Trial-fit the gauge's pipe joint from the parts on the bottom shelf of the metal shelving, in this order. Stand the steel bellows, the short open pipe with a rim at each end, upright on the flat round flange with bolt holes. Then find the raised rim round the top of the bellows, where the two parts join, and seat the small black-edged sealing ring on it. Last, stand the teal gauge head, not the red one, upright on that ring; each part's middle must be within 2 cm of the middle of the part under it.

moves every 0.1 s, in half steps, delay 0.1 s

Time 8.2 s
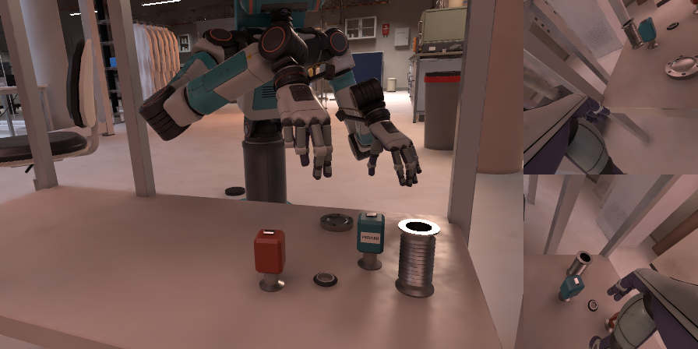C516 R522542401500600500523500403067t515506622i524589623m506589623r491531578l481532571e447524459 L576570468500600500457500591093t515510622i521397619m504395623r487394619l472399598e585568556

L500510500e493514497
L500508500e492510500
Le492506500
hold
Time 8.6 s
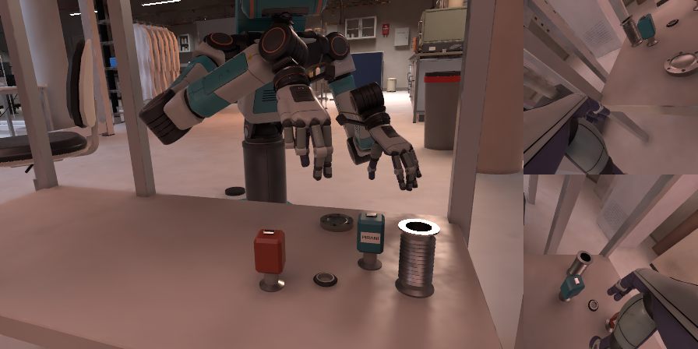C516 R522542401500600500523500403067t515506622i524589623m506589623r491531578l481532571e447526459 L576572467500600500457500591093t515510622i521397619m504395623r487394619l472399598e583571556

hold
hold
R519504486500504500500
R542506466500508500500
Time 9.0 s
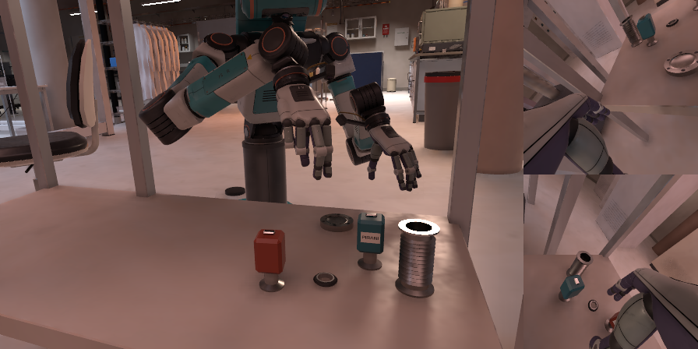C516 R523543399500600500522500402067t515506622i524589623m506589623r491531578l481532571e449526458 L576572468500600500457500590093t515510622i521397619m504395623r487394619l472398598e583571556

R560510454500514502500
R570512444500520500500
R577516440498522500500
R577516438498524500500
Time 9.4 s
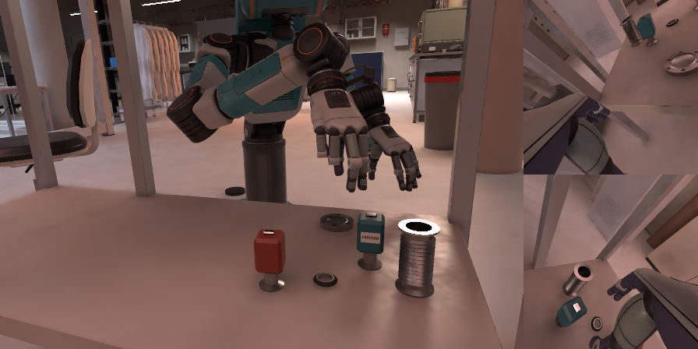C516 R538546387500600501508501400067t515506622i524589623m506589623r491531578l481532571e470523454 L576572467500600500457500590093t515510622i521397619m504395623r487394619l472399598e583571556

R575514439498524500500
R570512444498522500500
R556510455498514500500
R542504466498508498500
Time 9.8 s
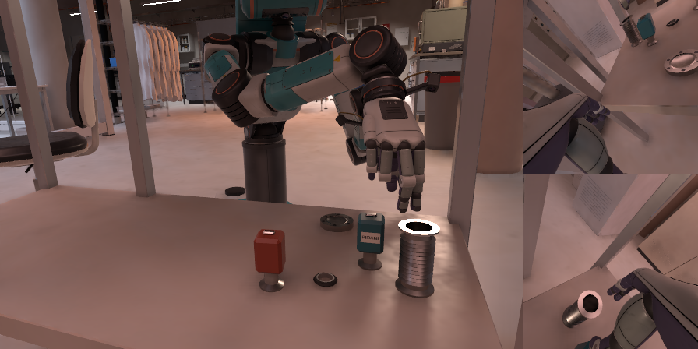C516 R553549375499600501493501400067t515506622i524589623m506589623r491531578l481532571e494514454 L576572467500600500457500590093t515510622i521397619m504395623r487394619l472399598e583571556

R521500481
hold
R500500498498500500500 L500498500
R502500502 L500498502
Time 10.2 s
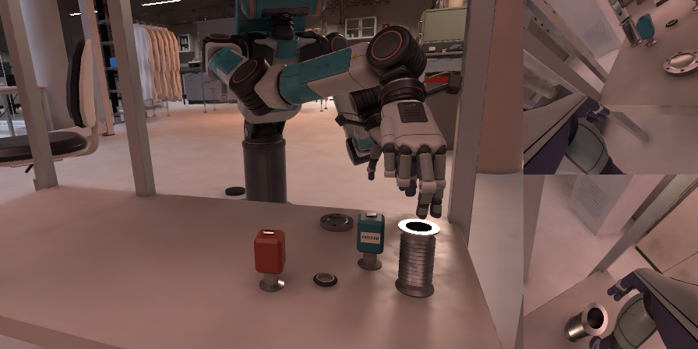C516 R555549372500600500491500400067t515506622i524589623m506589623r491531578l481532571e499511455 L576572467500600500458500591093t515510622i521397619m504395623r487394619l472399598e583571556

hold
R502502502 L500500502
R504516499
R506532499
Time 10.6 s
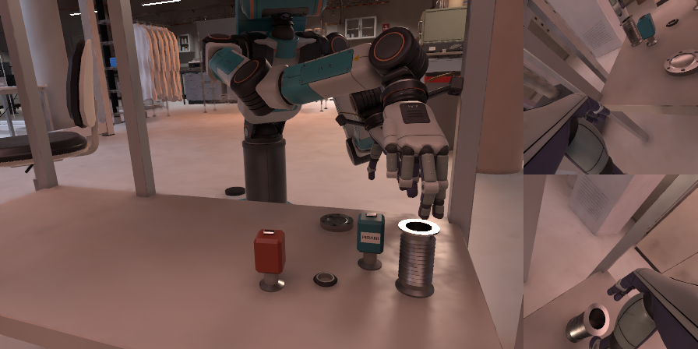C516 R557550373500600500491500400067t515506622i524589623m506589623r491531578l481532571e500512456 L576572468500600500457500590093t515510622i521397619m504395623r487394619l472398598e583571556

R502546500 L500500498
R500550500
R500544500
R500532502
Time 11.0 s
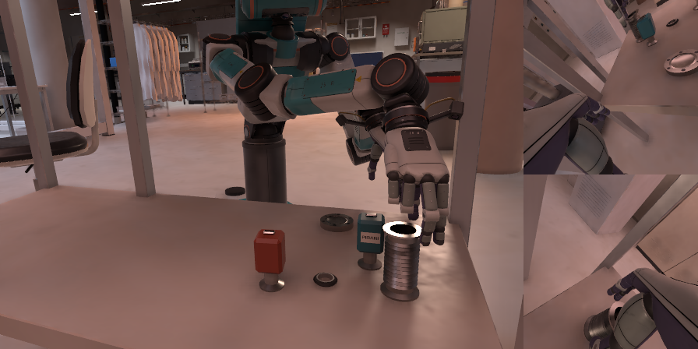C516 R557561372499600500491500400068t515506622i524589623m506589623r491531578l481532571e502515457 L576572467500600500457500590093t515510622i521397619m504395623r487394619l472399598e583571556

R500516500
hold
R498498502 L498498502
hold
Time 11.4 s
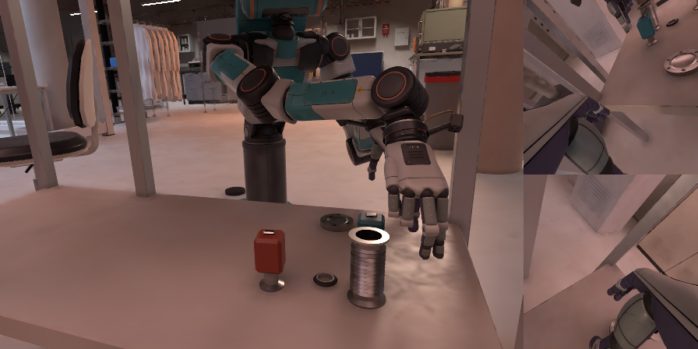C516 R557563373500600500491500400068t515506622i524589623m506589623r491531578l481532571e502516458 L576572468500600500457500590093t515510622i521397619m504395623r487394619l472399598e583571556

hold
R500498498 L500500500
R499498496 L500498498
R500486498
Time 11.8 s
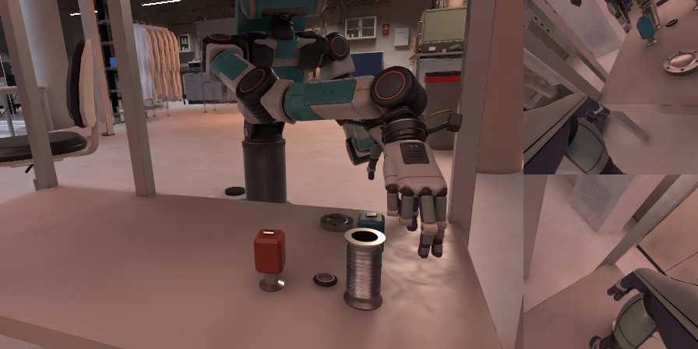C516 R557563372500600500491500400068t515506622i524589623m506589623r491531578l481532571e502516458 L576572468500600500457500591093t515510622i521397619m504395623r487394619l472398598e583571556

R498462500500498500500 L500500500
R483446496500490498500e463490481
R457448491500478500500e431498476
R437458483502470500500
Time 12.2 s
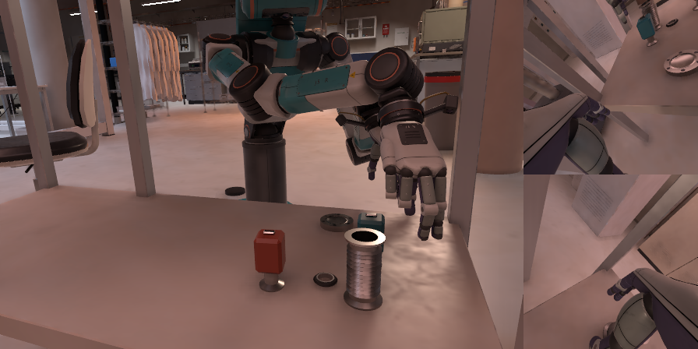C516 R553554371500600499500499400068t515506622i524589623m506589623r491531578l481532571e494514454 L576572467500600500457500591093t515510622i521397619m504395623r487394619l472399598e583571556

R428468481502468500500
R430480480500472500500
R443488484500480500500
R465494489500488500500
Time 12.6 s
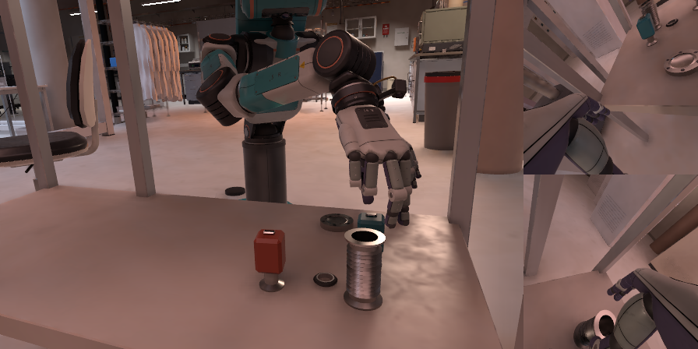C516 R538549367500600500520500402068t515506622i524589623m506589623r491531578l481532571e479516452 L576572468500600500457500591093t515510622i521397619m504395623r487394619l472399598e583571556

R485498497
hold
R500498500
L500498500
R498508500
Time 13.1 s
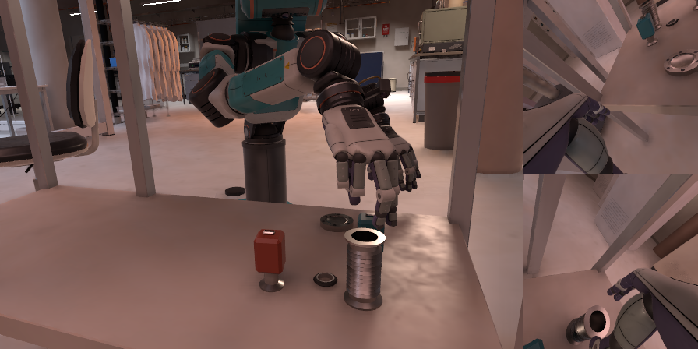C516 R536549366500600500522500403068t515506622i524589623m506589623r491531578l481532571e477516452 L576572468500600500457500590093t515510622i521397619m504395623r487394619l472399598e583571556

R496528499
R495546497
R498554500
R500550500
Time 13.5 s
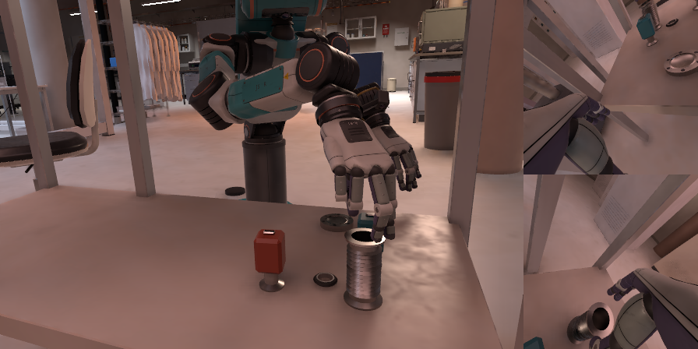C516 R535556366500600500522500403068t515506622i524589623m506589623r491531578l481532571e477520453 L576572468500600500457500590093t515510622i521397619m504395623r487394619l472399598e583571556

R500542500
R500528502
hold
hold
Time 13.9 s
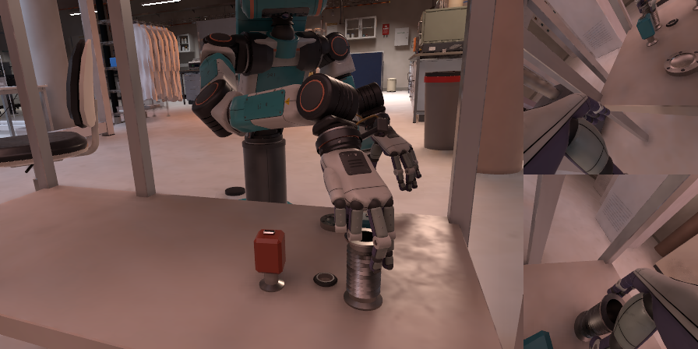C516 R535564366500600500522500403068t515506622i524589623m506589623r491531578l481532571e478522454 L576572468500600500457500590093t515510622i521397619m504395623r487394619l472398598e583571556

R500498500
hold
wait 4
R498496502
hold
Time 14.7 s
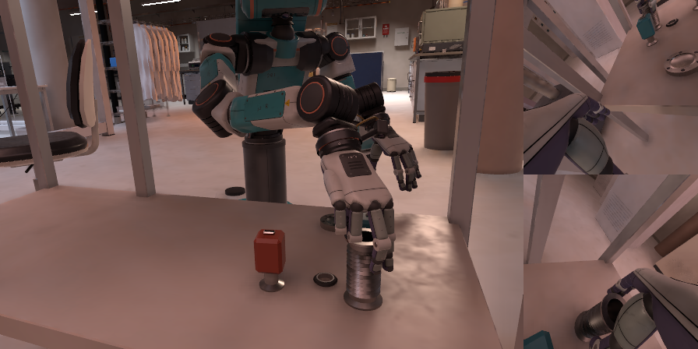C516 R536564366500600500522500403068t515506622i524589623m506589623r491531578l481532571e478522454 L576572468500600500457500590093t515510622i521397619m504395623r487394619l472399598e583571556

hold
R500500500
Rt500503500m500498500
Rt500506500i500497500m500495500
hold
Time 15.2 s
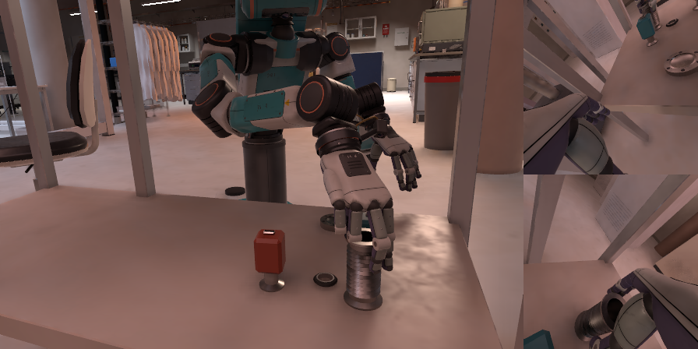C516 R535564366500600500522500403066t515508622i524589623m506588623r491531578l481532571e478522454 L576572467500600500457500591093t515510622i521397619m504395623r487394619l472398598e583571556

Ri500496500m500495500
R500498500i500496500m500495500
R502498502i500495500m500495500
Rt500501500i500495500m500495500
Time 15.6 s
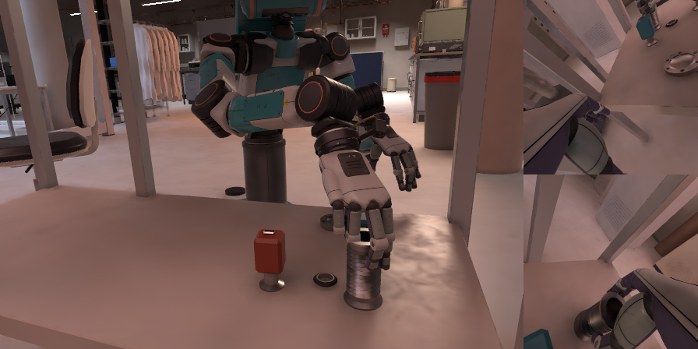C516 R535564366500600500522500403055t515512622i523584623m506582623r491531578l481532571e478522454 L576572468500600500457500591093t515510622i521397619m504395623r487394619l472399598e583571556

Rt500502500i500496500m500499500
Rt500503500i500495500
Rt500499500i500495500
hold
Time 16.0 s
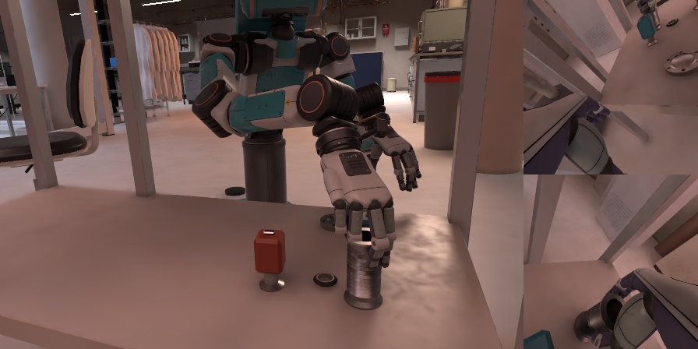C516 R536564366500600500522500403051t515513622i524578623m506580623r491531578l481532571e478522454 L576572468500600500457500590093t515510622i521397619m504395623r487394619l472399598e583571556

Rt500504499i500499500m500497499r500500499
Rt501511499i500498500m500495499r500499497l501500498
Rt501515498i500496500m500493499r500499496l502499496
R496496499r500499496
R490480500i499493500m500493499r500499496l502500496
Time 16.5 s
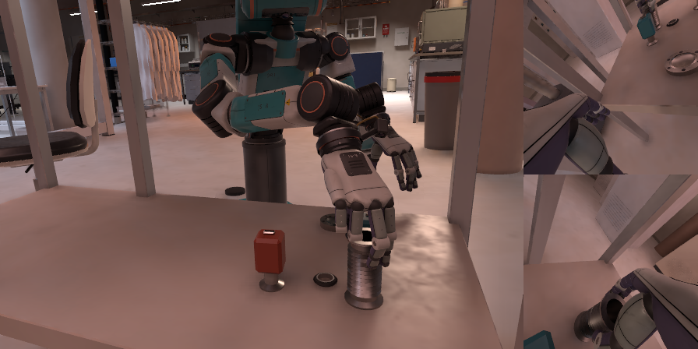C516 R535564366500600500522500403049t515515622i524578623m506579623r492531575l482531567e478522454 L576572468500600500457500590093t515510622i521397619m504395623r487394619l472399598e583571556

R485462505r500499496l502500496
R471450525500496498500i499493499r500499496e444498496
R457450546500492498500r500499496l501499496
R460460572502488500500
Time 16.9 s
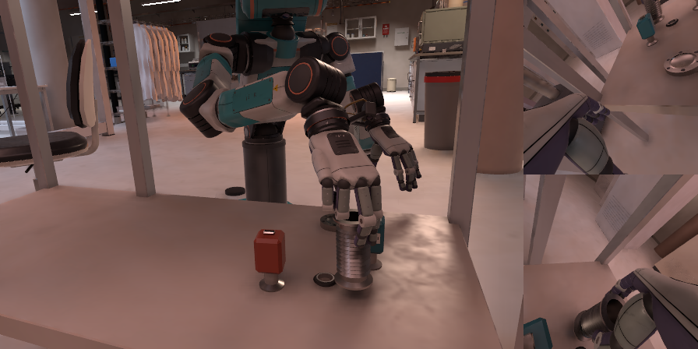C516 R529555371500600499525499403049t515514622i524577623m506579623r492529572l484531563e466523454 L576572467500600500458500591093t515510622i521397619m504395623r487394619l472398598e583571556

R473472592502486500500r500499496l500499496
R486484603500486500500
R494492606500486500500i499494500r500499496l500500498 L500498500
R504500605502486502500r500500496l501501498
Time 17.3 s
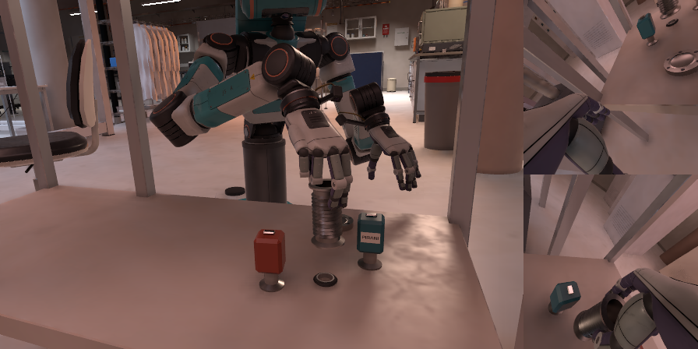C516 R526551393501600499535499406049t515515622i524577623m506579623r492528568l483530559e450528459 L576572468500600500457500590093t515510622i521397619m504395623r487394619l472399598e583571556

R510502604502486502500e463512518
R520504602502486500500e472512514 L498498500
R526506601502488500500r500500497
R535508597502488500500
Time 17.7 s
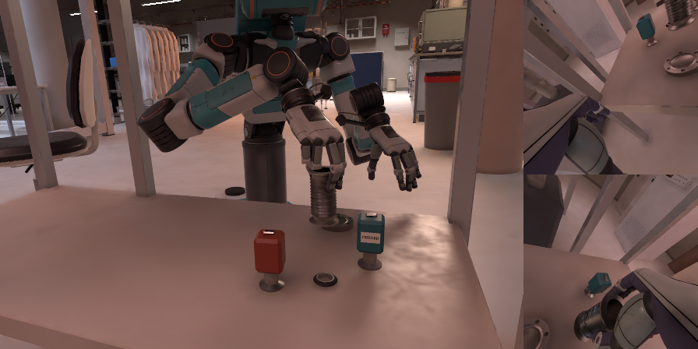C516 R530553416500600500544500410049t515515622i523577623m506579623r492529566l484531557e444532463 L576572467500600500458500591093t515510622i521397619m504395623r487394619l472399598e583571556

R539504588502488500500
R537502568502492500500
R533500548
R520498524500498500500
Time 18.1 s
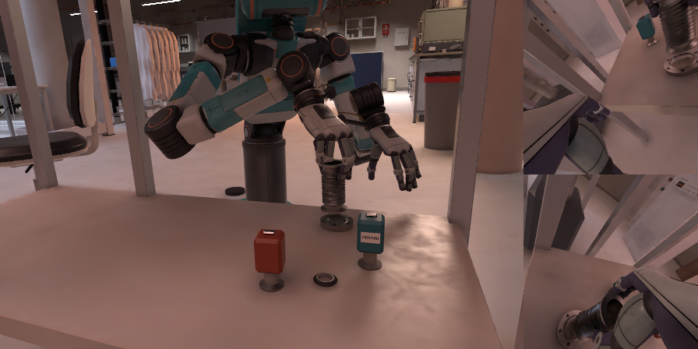C516 R538553431501600500549500413049t515515622i523577623m506579623r492528565l484531556e448536464 L576572467500600500457500591093t515510622i521397619m504395623r487394619l472399598e583571556

R506498507
hold
hold
R502508502
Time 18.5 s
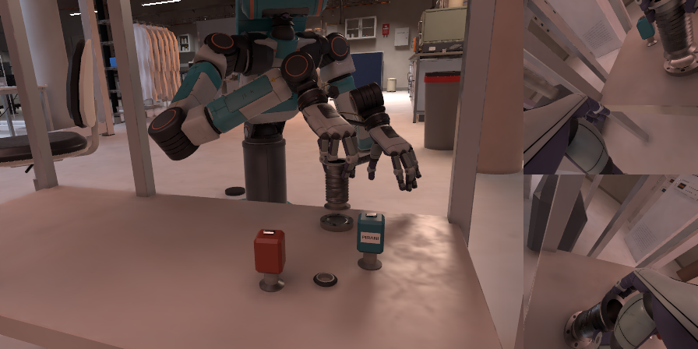C516 R538553432501600500550500413049t515515622i523577623m506579623r492528565l484531556e449536464 L576572468500600500457500590093t515510622i521397619m504395623r487394619l472399598e583571556

R505520503
R504524501
R502522500
R500516502
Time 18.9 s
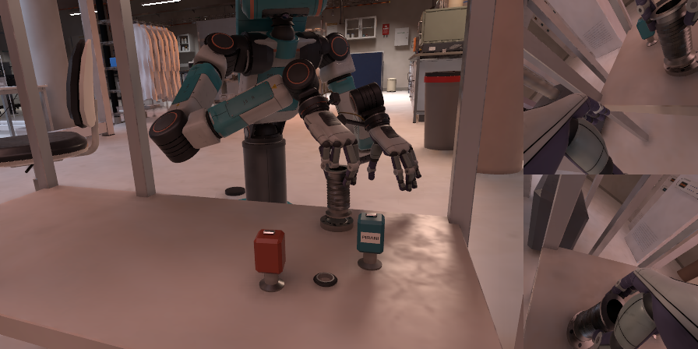C516 R539559432501600500550500413049t515515622i523577623m506579623r492528565l484531556e449538465 L576572468500600500457500590093t515510622i521397619m504395623r487394619l472398598e583571556

R500512502
R500506500
hold
hold
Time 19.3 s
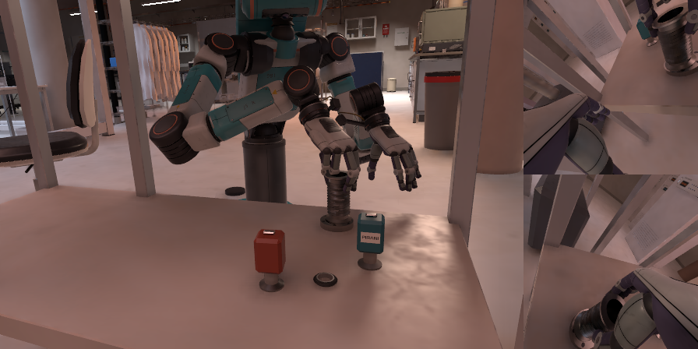C516 R539561432501600500550500413049t515515622i523577623m506579623r492528565l484531556e449539466 L576572468500600500457500590093t515510622i521397619m504395623r487394619l472399598e583571556

Rt500510499i500496500m500495499
Rt500503500i500498500m500498500r500500499
Rt500499500i500501500m500501500r500500501l500500501
Rr499500500l499500500
Rt500499500i500501500m500501500r500500499l500500499
Ri500501500m500501500r500500499l501500500
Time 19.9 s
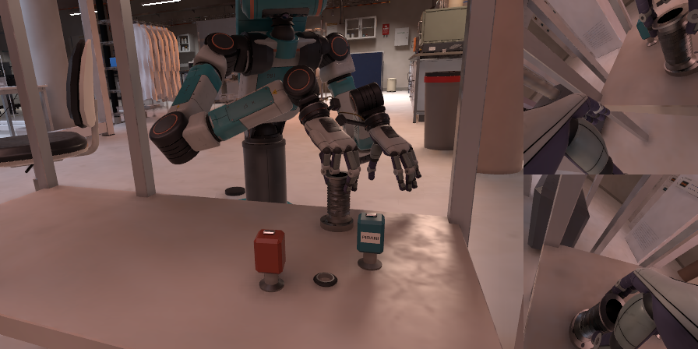C516 R539560432501600500550500413052t515512623i524579623m506580623r492528565l483531556e449539466 L576572468500600500457500590093t515510622i521397619m504395623r487394619l472398598e583571556

R498500500t500497500i500503500m500503500l501500500
Rt500494500i500508500m500506500r500500503l500500502
Rt500493500i500510500m500508500r500499505l499500509
Rt500496500r499502509l499500507
Rl499501510
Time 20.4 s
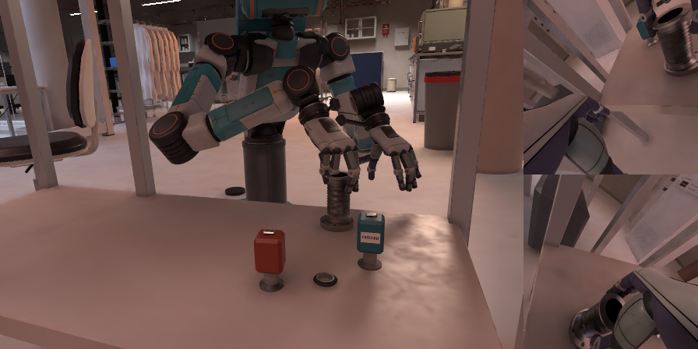C516 R539561432501600500550500413066t515506623i524587623m506587623r492528569l483530561e449539466 L576572468500600500457500590093t515510622i521397619m504395623r487394619l472399598e583571556

Ri500501500r499501504
R500494502r500501503l500501503
R500474502r500501503l500501502
R502450498l500501502e510476481
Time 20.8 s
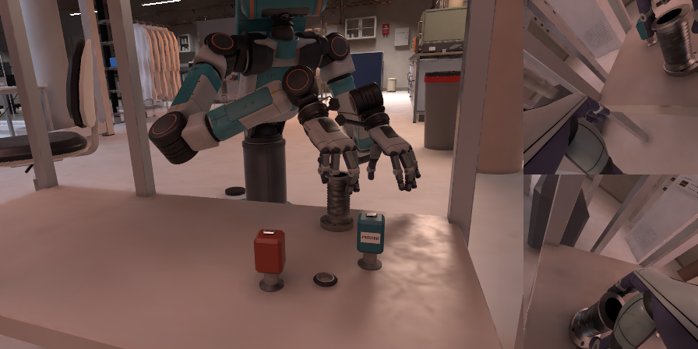C516 R539560432501600500550500413068t515506623i524589623m506589623r492530576l482531567e449538465 L576572468500600500458500591093t515510622i521397619m504395623r487394619l472399598e583571556

R498436480500498502500l500501503
R489436459500494502500
R481454432500490500500
R475478413500488500500
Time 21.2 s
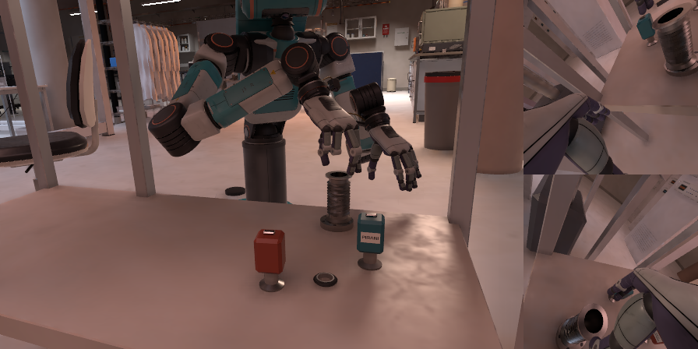C516 R538547425500600500553500415068t515506623i524589623m506589623r491531578l482532570e449531460 L576572468500600500457500590093t515510622i521397619m504395623r487394619l472398598e583571556

R471498406500488500500
R471510406500490498500
R472522408500490498500
R475536411498488500500
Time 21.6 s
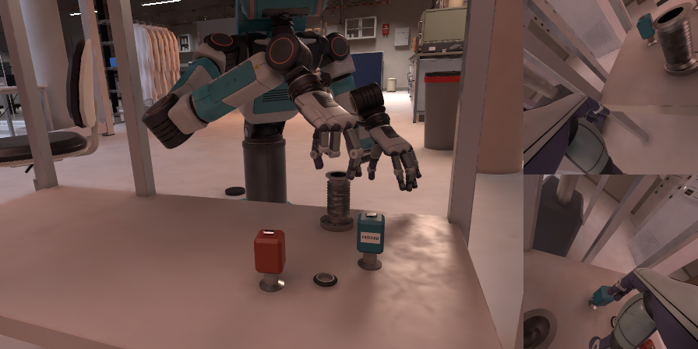C516 R531547404500600501560501420068t515506623i524589623m506589623r491531578l482532570e448527459 L576572468500600500457500590093t515510622i521397619m504395623r487394619l472399598e583571556

R476546417498488500500
R477554423498488498500
R481562432498488498500
R486566446500490500500
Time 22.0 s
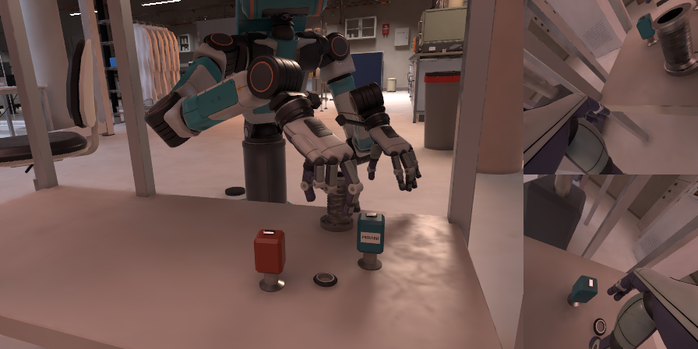C516 R526558386500600501568500426068t515506623i524589623m506589623r491531578l482532570e452528458 L576572468500600500457500591093t515510622i521397619m504395623r487394619l472399598e583571556

R490556461500494500500
R493542477 L500498500
R497524488498500500500
R499510496 L500500498
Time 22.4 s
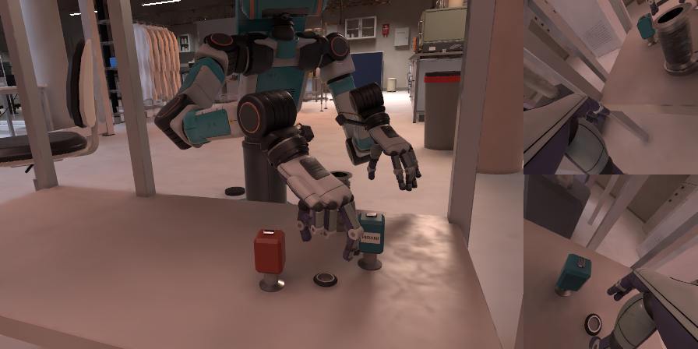C516 R524569379500600501571500429068t515506623i524589623m506589623r491531578l482532570e456529458 L576572468500600500457500590093t515510622i521397619m504395623r487394619l472399598e583571556

hold
R498498500
R498500500t500502500m501499500
R498514502t500505499i500497500m501495499
